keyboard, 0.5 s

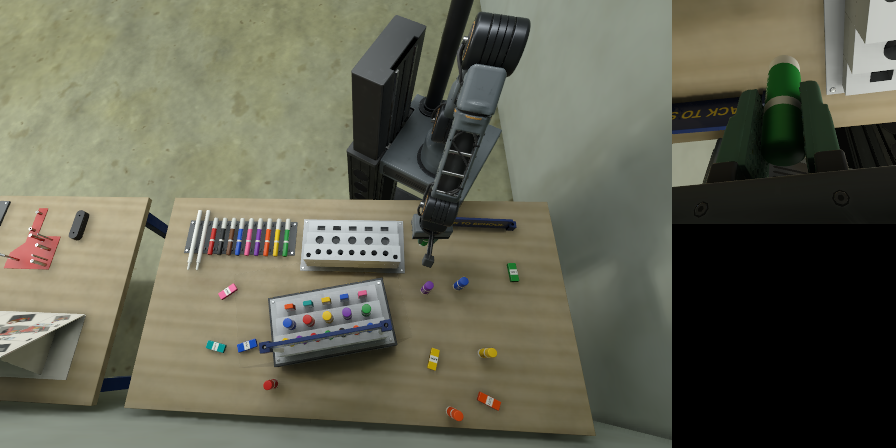R 198 918 328, 2 100 1, -100 2 2, 24. Base. Camera 1934, -6 92 38, 100 6 0

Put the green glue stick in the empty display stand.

> a94 f16 w22 k1 e1 x24
